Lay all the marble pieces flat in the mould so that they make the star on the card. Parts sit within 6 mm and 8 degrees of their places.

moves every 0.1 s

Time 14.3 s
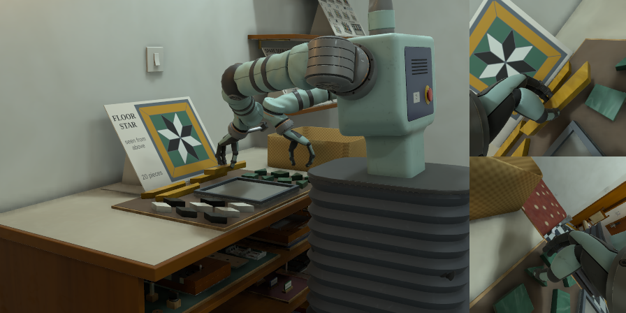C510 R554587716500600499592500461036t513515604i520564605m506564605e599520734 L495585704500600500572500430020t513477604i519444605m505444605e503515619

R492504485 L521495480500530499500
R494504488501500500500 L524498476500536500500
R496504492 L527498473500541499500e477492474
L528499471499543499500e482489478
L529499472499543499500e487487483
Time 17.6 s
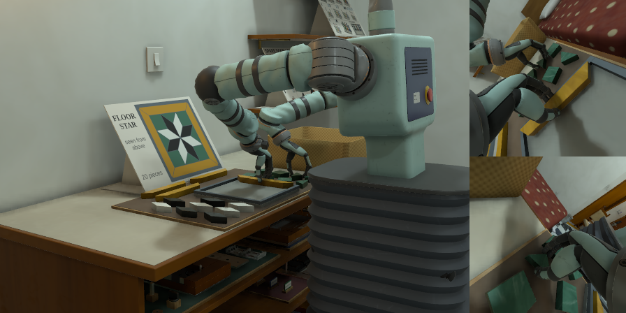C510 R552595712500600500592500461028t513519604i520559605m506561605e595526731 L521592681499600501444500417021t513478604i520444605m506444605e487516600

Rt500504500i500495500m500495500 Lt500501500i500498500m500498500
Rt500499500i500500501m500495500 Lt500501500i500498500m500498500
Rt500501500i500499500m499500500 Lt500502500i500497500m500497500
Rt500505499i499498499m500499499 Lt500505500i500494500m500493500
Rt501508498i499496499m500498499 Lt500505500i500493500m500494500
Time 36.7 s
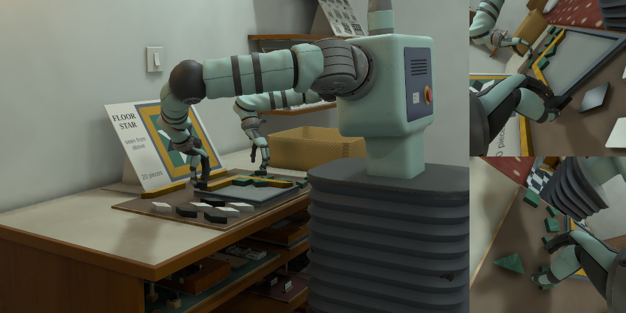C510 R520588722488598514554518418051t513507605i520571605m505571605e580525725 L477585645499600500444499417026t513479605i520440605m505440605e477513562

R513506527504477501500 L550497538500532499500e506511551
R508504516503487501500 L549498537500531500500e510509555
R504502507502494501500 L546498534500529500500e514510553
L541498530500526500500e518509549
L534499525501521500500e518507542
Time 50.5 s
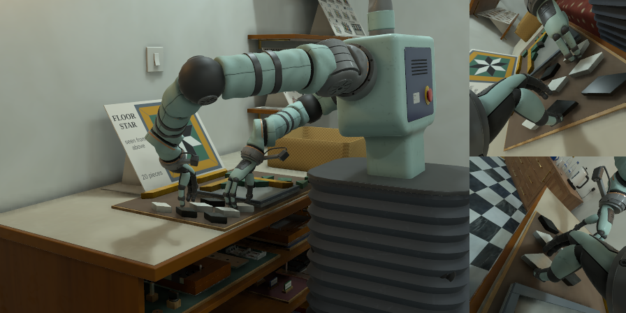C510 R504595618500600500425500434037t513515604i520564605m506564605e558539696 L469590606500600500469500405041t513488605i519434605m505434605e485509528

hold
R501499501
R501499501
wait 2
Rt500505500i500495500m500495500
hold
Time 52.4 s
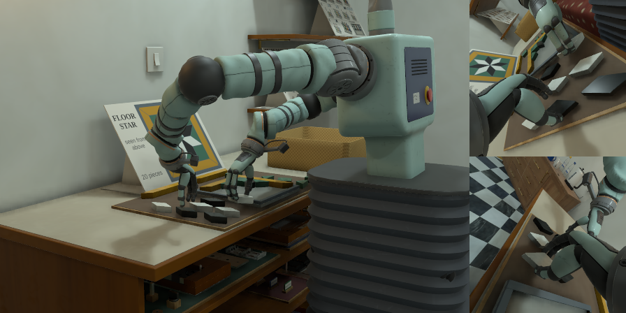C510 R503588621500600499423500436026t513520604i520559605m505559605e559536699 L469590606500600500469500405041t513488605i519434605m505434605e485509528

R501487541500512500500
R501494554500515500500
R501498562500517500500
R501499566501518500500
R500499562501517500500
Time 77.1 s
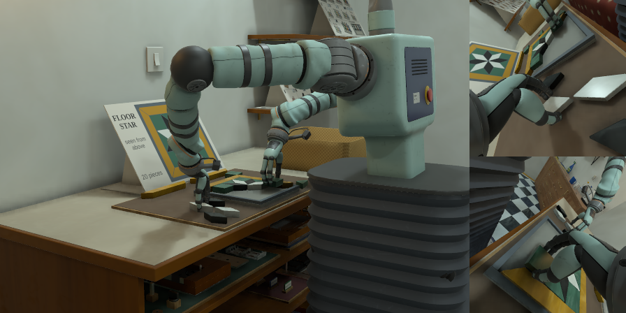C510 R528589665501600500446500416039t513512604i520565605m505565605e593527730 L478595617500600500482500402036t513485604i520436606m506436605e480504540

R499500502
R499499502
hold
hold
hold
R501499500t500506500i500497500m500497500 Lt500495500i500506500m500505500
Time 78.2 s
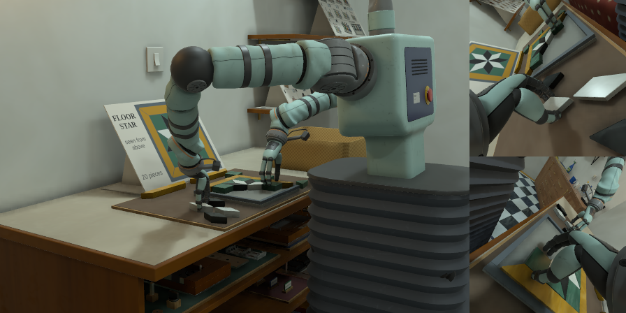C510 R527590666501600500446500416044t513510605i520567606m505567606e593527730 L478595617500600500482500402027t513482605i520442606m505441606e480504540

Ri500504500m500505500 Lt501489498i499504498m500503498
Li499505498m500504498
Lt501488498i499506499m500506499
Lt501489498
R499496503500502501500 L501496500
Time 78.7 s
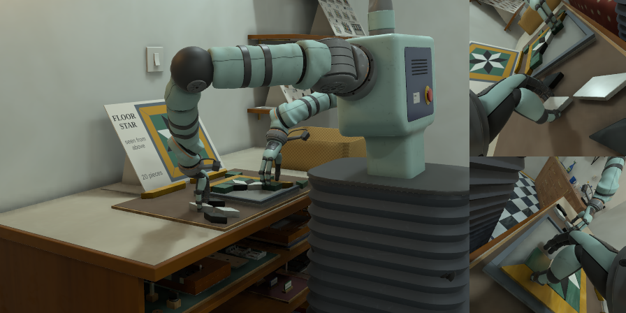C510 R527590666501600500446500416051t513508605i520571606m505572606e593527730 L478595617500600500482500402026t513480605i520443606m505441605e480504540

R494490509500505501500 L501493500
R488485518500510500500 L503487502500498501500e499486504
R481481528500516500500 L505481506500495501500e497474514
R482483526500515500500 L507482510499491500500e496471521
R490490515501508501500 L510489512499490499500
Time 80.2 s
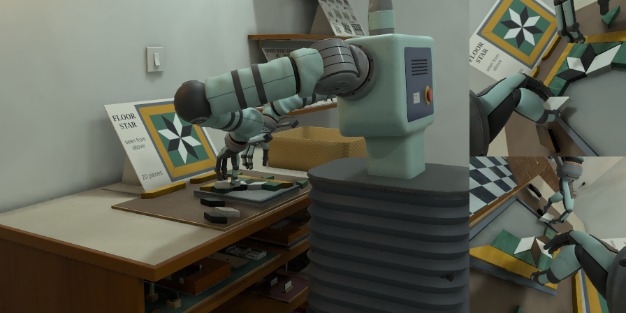C510 R517581680500600500425500434051t513508605i520571606m505572606e594520732 L497586648501600499569499428025t512480604i520443606m505442605e479525566

L518499524500478501500
L510499511500489501500
R501498498 L505499503500496501500
hold
hold
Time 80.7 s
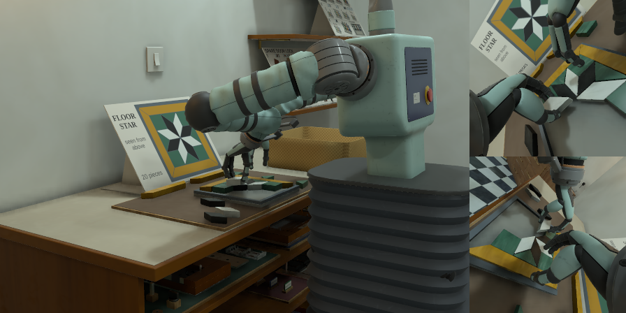C510 R517581681500600500425500434051t513508605i520571606m505572606e595520732 L502586655500600500584500445025t512480604i520443606m505441605e483530579

hold
hold
hold
R500498498 L500499498
hold
L500499498
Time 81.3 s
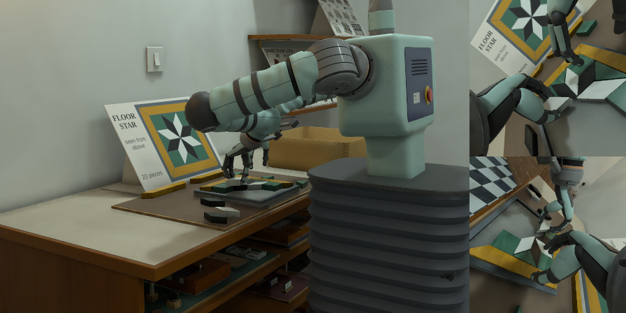C510 R517581681500600500425500434051t513508605i520571606m505572606e594520732 L501586655500600500583500445025t512480604i520443606m505441605e483530578

hold
hold
Lt501489498m500506498
L500499502500501500500
L500500503500502500500
L501502502
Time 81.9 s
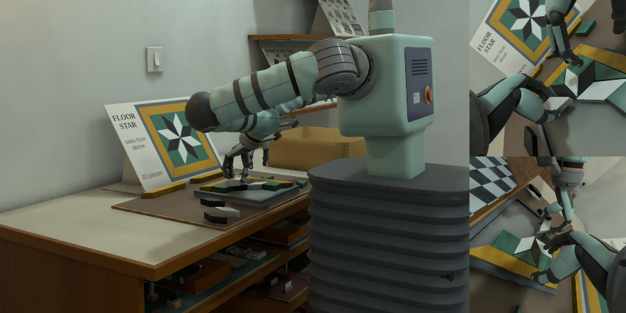C510 R517581681500600500425500434051t513508605i520571606m505572606e594520732 L501586656500600499582500443025t512481604i520443606m505442605e483530579

L501503500
L500504499
L500504499
L500503501
L500502502
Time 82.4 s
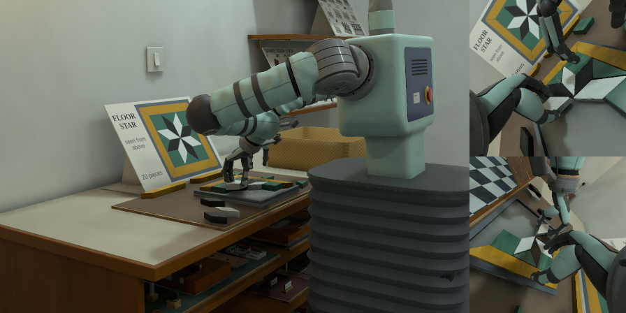C510 R517581680500600500425500434051t513508605i520571606m505572606e594520732 L501589656500600499582500443025t512481604i520443606m505442605e484532579

L500500502
L500499501
hold
hold
hold
Rt499505500i500495500m500495500 Lt501494499i500502499m500503499
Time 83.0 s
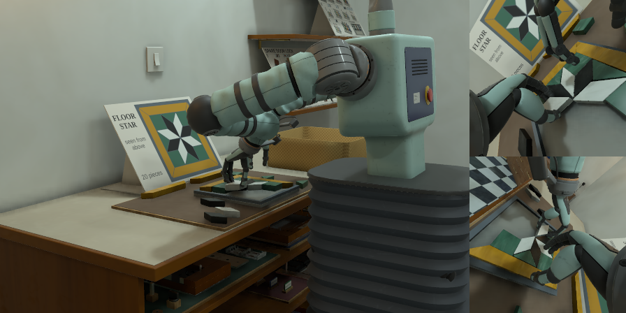C510 R517581680500600500425500434050t513508605i520571606m505572606e594520732 L501590657500600499582500443025t512481605i520443606m505442605e484532579

Rt500505500i499498500m500497499 Lt500499500i500500501m500500501
Rt500502500 Lt500501500i500499500m500499500
Rt500501500i500499500m500499500 Lt500501500i500498500m500498500
Rt500505500i500496500m500497500 Lt500502500i500497500m500497500
Rt500501500i500499500m500499500 Lt500503500i500496500m500497500
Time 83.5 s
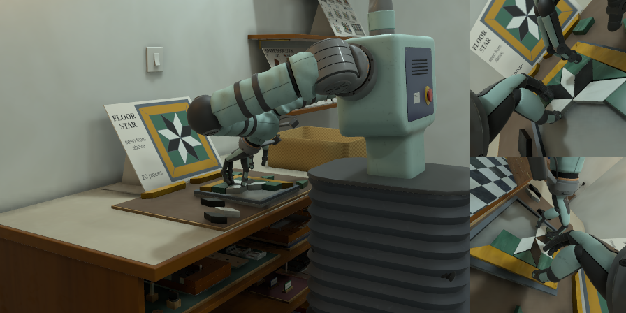C510 R517581681500600500425500434040t513513605i520566606m505567605e594520732 L501590657500600499582500443030t513483605i520442606m505440605e484532579

Rt500505499i500497499m500497499 Lt500505500i500489500m500493500
Rt500499500i500500499m500499500 Li500489500m500492500
Li500490500m500494500
Ri500501500 Li500495499
R499499497i500501501 L500497497500502500500
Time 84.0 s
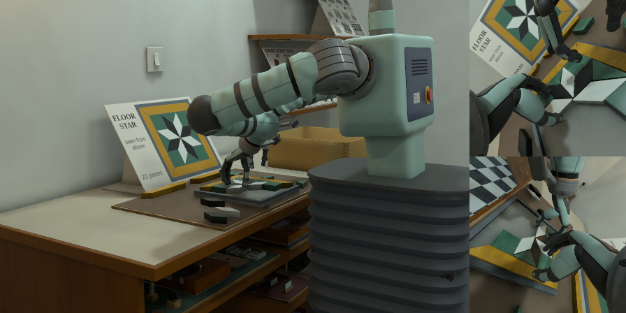C510 R517581680500600500425500434040t513513605i520566605m505566605e594520732 L501590657500600499582500443044t512488605i520430605m505432605e484532579

R497499493 L500495491500506500500i500503500
R492500485 L498493481500512500500m500501500
R486501476 L496492468500520499500i500504501m500502500e488481458
R480503466 L495494455500528499500e488473441
R474503457 L494497444500535499500i500501500e494467428
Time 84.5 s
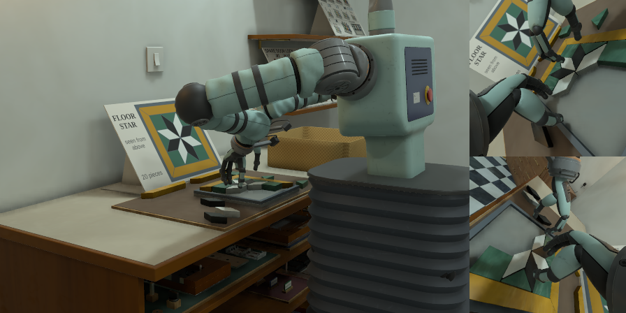C510 R509582668500600500425500434040t513513605i520566606m505566605e585523728 L499587641500600499556500417042t513488605i520434606m505433605e479524561

R469504451 L493499438500539499500e503461425
R467504447 L494499437500541499500e510454434
R468504447500501501500 L495501442500538499500e511451455
R469504450 L496504451500532499500e508454477
R473506456 L496504465500523499500e503462496
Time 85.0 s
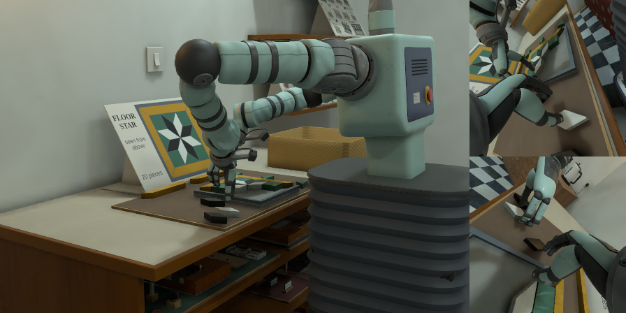C510 R490585640501600500425501434040t513513605i520566606m505566605e562529708 L496588610499600500491500400041t513488605i520434605m505433605e483501531

R478508464 L497503479500514499500e498471510
R485508474 L499503489499508499500e497483511
R491506485 L500501496e498493507
R496503492 L502499499e498496505
Le498498505
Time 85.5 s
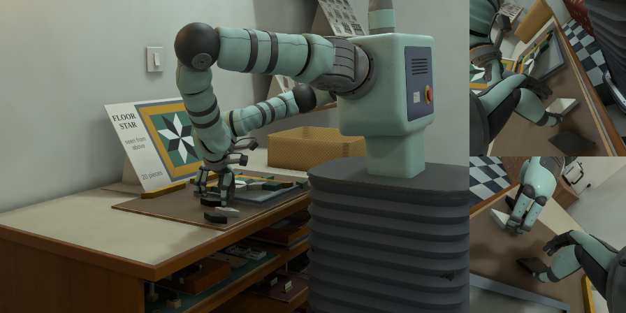C510 R484590630500600500425500434040t513513605i520566606m505566605e554531694 L495590606501600500481500402041t513488605i520434605m505433605e483493533

hold
hold
hold
hold
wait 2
L502498502
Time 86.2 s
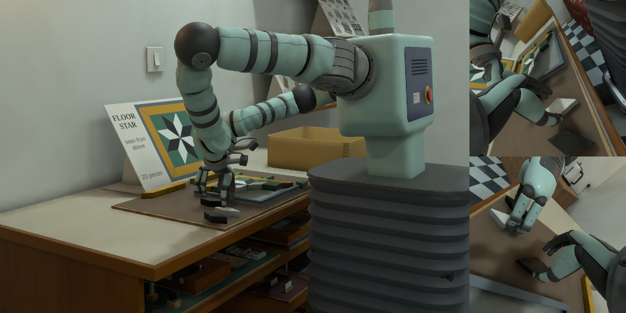C510 R484590630500600500425500434040t513513605i520566606m505566605e554532694 L495590606501600500481500402041t513488605i520434605m505433605e483493534

R502498501
L503499501
hold
hold
hold
R502502502t500503500i500499500m500499500
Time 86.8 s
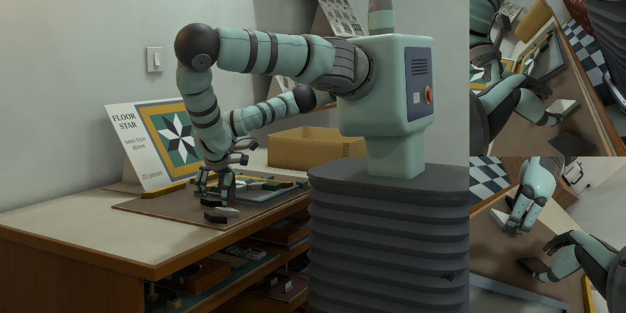C510 R484590630500600500425500434040t513513605i520566606m505566605e554532695 L495590606501600500481500402041t513488605i520434605m505433605e483493534

R502506502t500507499i500497499m500497499
R502508501t500502500i500499500m500499500
R502508501t500499500i500499500
R501506501
R501504500
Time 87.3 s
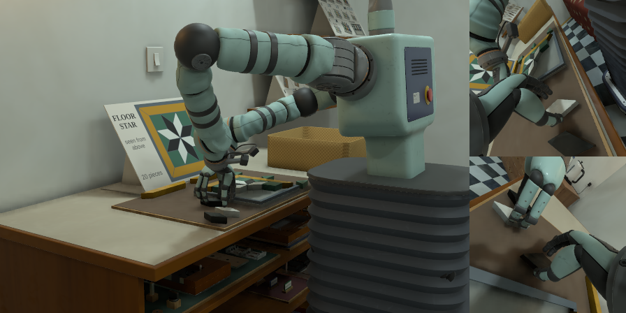C510 R484594631500600500425500434036t513516604i520565605m505564605e555534694 L495590606501600500481500402041t513488605i520434605m505433605e483493534

R502502499
R502500500
hold
R501499500
R501499500
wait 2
Rt500505500i500495500m500495500
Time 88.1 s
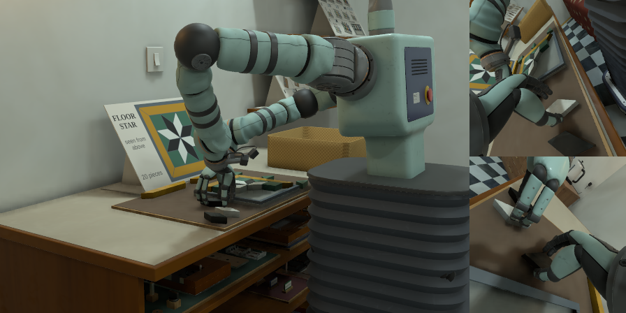C510 R484595631500600500425500434037t513515604i520564605m505564605e555535693 L495590606501600500481500402041t513488605i520434605m505433605e483493534

hold
Ri500495500m500495500
Rt500499500i500495500m500495500
Rt500502500i500499500m500499500
Rt500507499i500498499m500499499
Rt501512498i500497499m500498499
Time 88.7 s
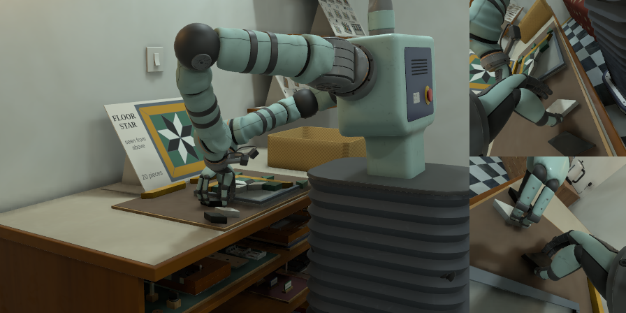C510 R484595631500600500425500434028t513519605i520559605m505560605e555535693 L495590606501600500481500402041t513488605i520434605m505433605e483493534

Rt501512498i499496499m500496499
R502496500i499494499m500494499
R502493500
R502487501500499500500t501511497m500494498
R504481503
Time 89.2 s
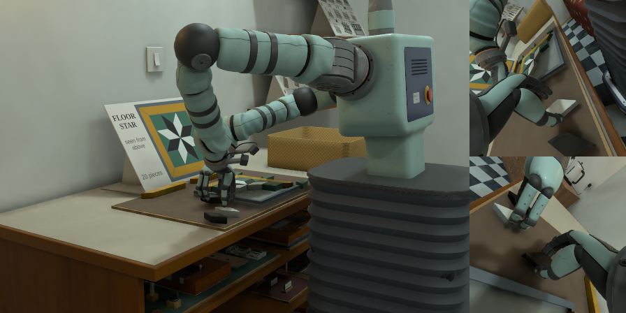C510 R484592631500600500425500434026t513520605i520559605m506559605e555534694 L495590606501600500481500402041t513488605i520434605m505433605e483493534

R510479508500498500500
R519481515500496500500
R529487522500494499500
R538493530500492499500
R543497535500490499500
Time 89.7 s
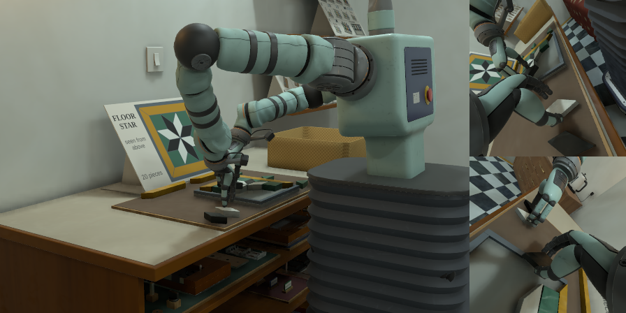C510 R498585642499600500433500426026t513520604i520559605m506559605e563529709 L495590606501600500481500402041t513488605i520434605m505433605e483493534

R546499536500490499500
R544500534500490499500
R538500530500491499500
R529500522500493499500
R519501514500496499500
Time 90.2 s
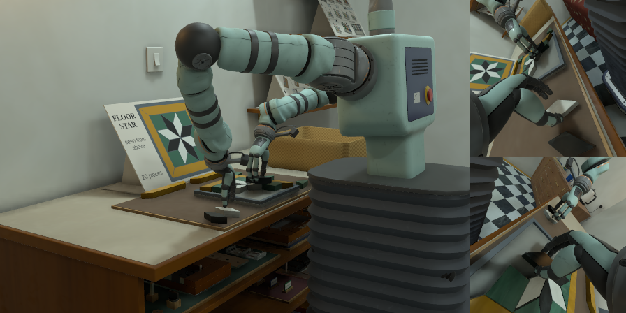C510 R518585658499600500445500417026t513520604i520559605m506559605e581527725 L495590606501600500481500402041t513488605i520434605m505433605e483493534

R511501507500498499500
R505499502
hold
hold
R501499500
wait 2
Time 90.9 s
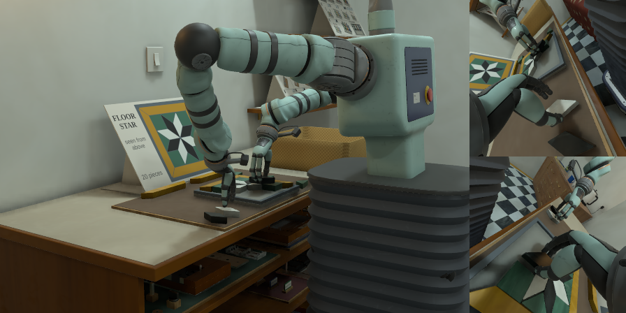C510 R519586659500600500446500416026t513520604i520559605m506559605e584526726 L495590606501600500481500402041t513488605i520434605m505433605e483493534

R501501500 L501502500t500498500i500502500m500502500
R501505501 L502506499501499501500t500496500
R502506501 L502508499t500498500m500502500
R502505500 L502508499t500497500i500502500m500502500
R501504501 L502506500t500500499i500501500m500501500
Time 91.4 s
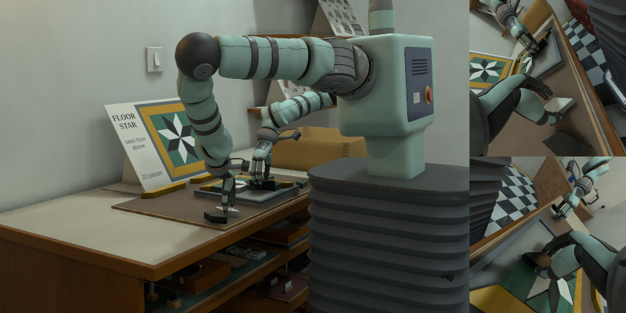C510 R520589659500600500446500416026t513520604i520559605m506559605e584528726 L495593606500600500482500402036t513485605i520436605m505436605e483498532

R500503503 L501504500t500501500
L501502500t500501500
R501499501
R501499501 L501500500
hold
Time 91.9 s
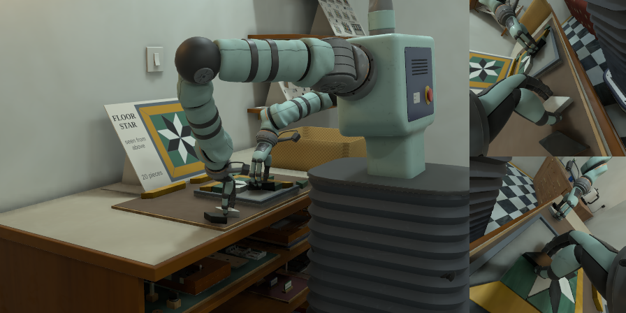C510 R519590660500600500446500416026t513520604i520559605m506559605e584529726 L495595606500600501482501402036t513486604i520436605m505436605e483500532

hold
hold
Rt500505499i500497499m500497499 Lt500495500i500505500m500505500
Rt499500500i500499500m500499500
Rt500499500i500501500m500501500 Lt500495500i500505500m500505500
Rt500498500i500502500m500502500 Lt500496500i500506500m500505500
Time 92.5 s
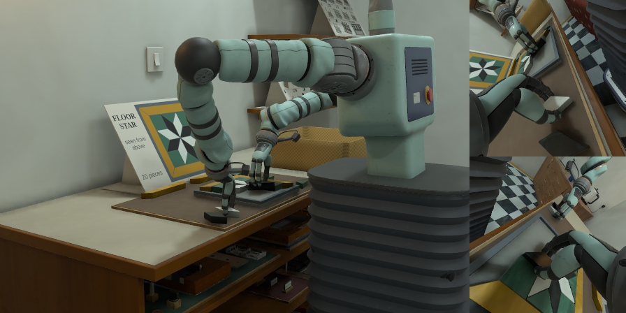C510 R519590660500600501446501416029t513519604i520560606m506560605e584529726 L495595606500600501482501402028t513482605i520441606m505441606e483500532

Rt500498500i500502500m500502500 Lt500498499i500502499m500501499
Rt500497500i500503500m500503500 Lt500493499i500503499m500503499
Rt500495500i500503500m500503500 Lt501489497i500504498m500504498
Rt500495500 Lt501488498
Rt500496500 Li499506499m500506498
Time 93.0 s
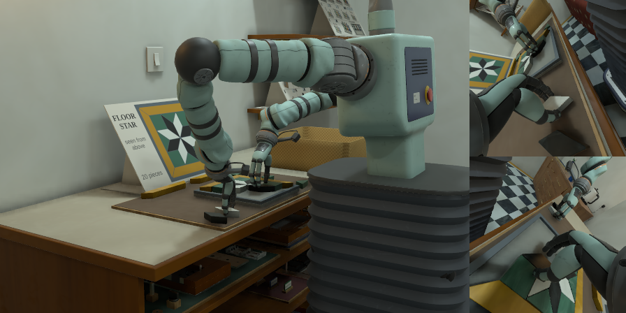C510 R519590660500600500446501416037t513515604i520564606m506564605e584529726 L495595606500600501482500402026t513481604i520442605m505441605e483500532

R501499500t500497500 Lt501491499i499505500m500505499
R503498501500502500500 L502496500t500493499i499504500m500504499
R506495504500506500500 L502492500
R512492510500514500500t500501500 L502487502
R521492516500525500500 L504482506500502500500
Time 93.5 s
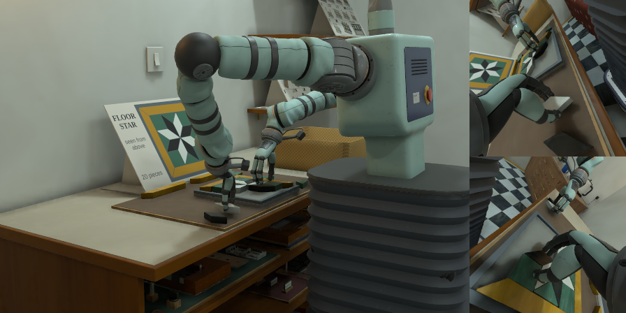C510 R523588664501600501433501426039t513513604i520564606m506564605e588528728 L495592606500600501481501402027t513481605i520442606m505441605e483498532

R529494522500535501500 L509480515500504500500
R536496527500542501500 L514481527499506500500
R539498530500547500500 L518487539499509500500t501490498i500505499m500505499
R539500531500549500500t499500500 L522493549500512500500t501489497m500505498
R536502529500545501500 L525497555500513500500i499506498
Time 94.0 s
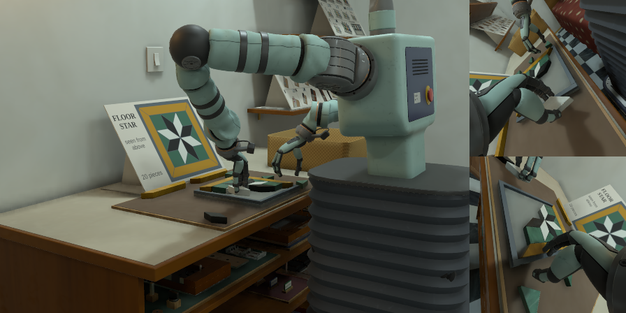C510 R542587679500600499400500500038t513514604i520564606m506564605e616533732 L504585626500600500465500406026t513481604i520442606m506441605e478494549

R531504525501539501500 L525498557500514500500e496494575
R524505518501530500500 L524498553501513500500e505485576
R515505511501518499500 L521499544501511500500e514483569
R509504505501509499500 L516499533501508501500
R504502501501504500500 L509500521501505501500
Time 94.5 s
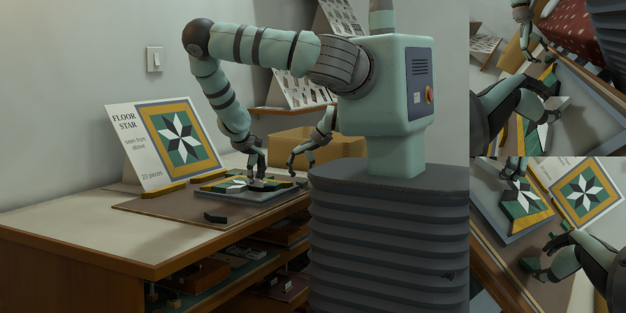C510 R552590687499600500408500539038t513514604i520564606m506564605e627539729 L515586651499600499447499415026t513481604i520442605m506442605e481488586

L505499511501503500500
Lt501491498i500504499m500504499
hold
hold
Lt501489498i499505499m499505499
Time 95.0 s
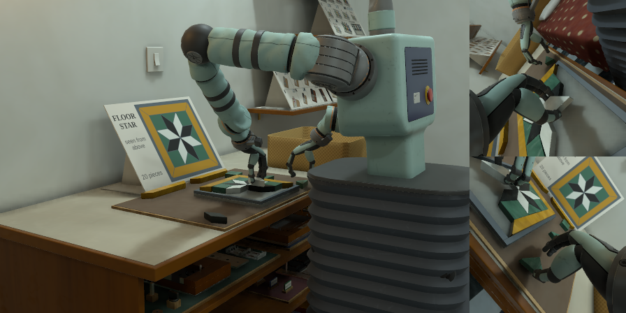C510 R552590686499600500408499540038t513514604i520564606m506564605e627539729 L515586653500600500445500416026t513481604i520442605m506442605e481491586

hold
hold
Li499506499
Lt500490498
R500498498 L501499498
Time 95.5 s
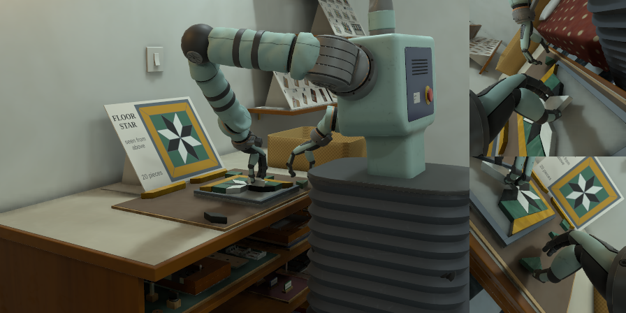C510 R552590686499600500408499539038t513514604i520564606m506564605e627539729 L515586653500600500445500416026t513480604i520442605m505442605e481491586

R500499497 L501499497
hold
hold
R501501498500500499500t500501500i500498500m500498500 L501499498500504500500
R501504498t500502500 L500500497500507500500
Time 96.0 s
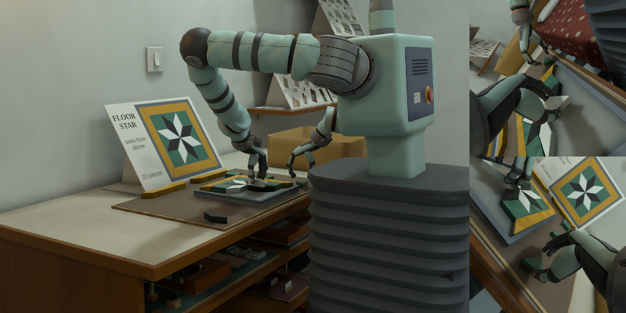C510 R552591686500600500408500539037t513514604i520563606m506563605e627540728 L515586652500600500442500418026t513480604i520442605m505442605e480493584

R501507498t500506499i500496499m499497499 L499502497500505500500
R501508499t500501500i500499500m500499500 L500503498
R501507500t500504500i500497500m500497500 L502504499
R501504499t500500501i500501500m500500501 L502505499
R500502499 L501503500
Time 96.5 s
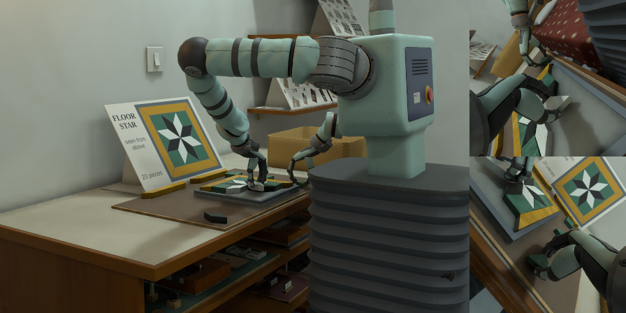C510 R552595686500600500408500539030t513518604i520561605m505561606e628542727 L515589652500600500440499420026t513480604i520442605m505442605e479499582

R500501499i500501500m500501500 L502502501
hold
L502499500
hold
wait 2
Rt500506500i500495500m500494500 Lt499495499i500503499m500503499
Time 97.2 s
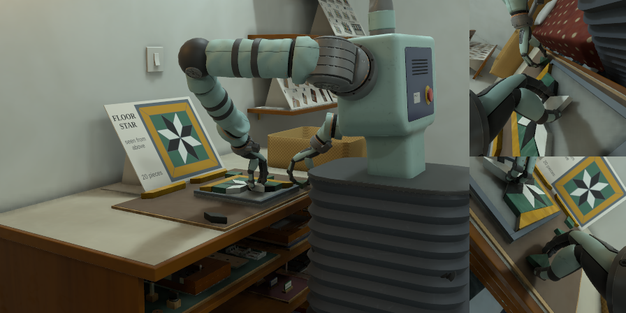C510 R552595686500600500408500539032t513517605i520562605m506562605e628542727 L516590653500600500440500420026t513481604i520442605m505442605e479499583

Lt500500499i500501500m500501500
Rt500506500i500495500m500494500 Lt500501500i500499500m500499500
Rt500500499i500495500m500499500 Lt500501500i500498500m500498500
Ri500495500 Lt500501500i500497500m500497500
Rt500505499i500499500m500497499 Lt500502500i500497500m500497500
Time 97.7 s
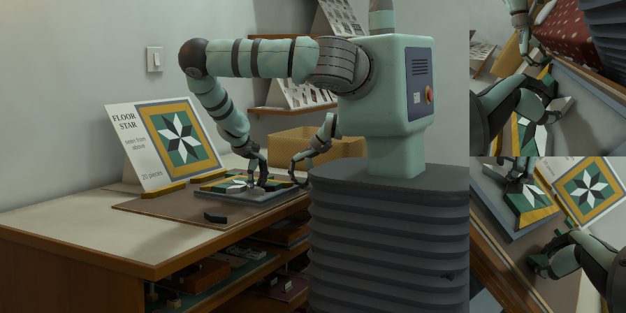C510 R552595686500600500408500539023t513520604i520555606m506557606e628542727 L516590653500600500440500420030t513483604i520440605m505440606e479499583

Rt501511498i499499499m500495498 Lt500505500i500494500m500494500
hold
Ri499497499
Lm501499500
R501496499m500495498 L499498496
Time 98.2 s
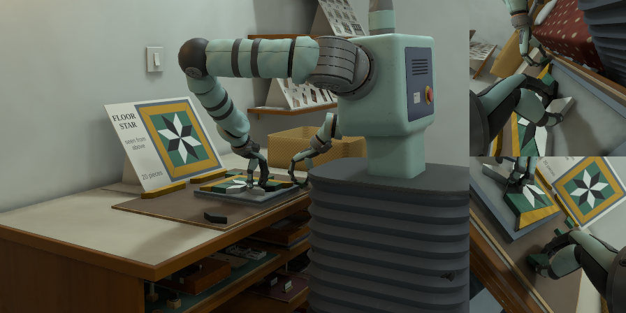C510 R552595686500600500408500539021t513522604i520556605m506556605e628542727 L516590653500600500440500420040t513487604i520434605m505434606e479499583

R501493499 L498495492500499500500
R500487499 L494492484500497500500
R500481499 L488492472500495500500e496487476
R497480495t500509498i500496499 L483494460500494500500e495488463
R491482488500501500500 L479497450500492500500e496491451
